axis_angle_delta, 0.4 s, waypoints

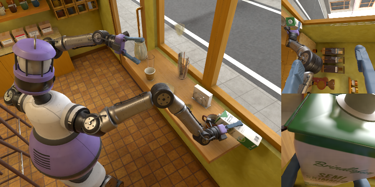R 406 -865 107, 68 -72 -14, -9 -27 96, 70. L 374 -357 506, -3 -98 -17, 18 -18 97, 100. Camera -317 -719 1013, 62 34 -71, 41 -91 -9

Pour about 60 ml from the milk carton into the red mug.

right position: 0.1 0.0 1.1; rotation: -0.95 0.32 0.05 7.8; gripper: 6.6
left position: 0.0 0.1 0.1; rotation: -0.97 -0.25 0.06 0.1
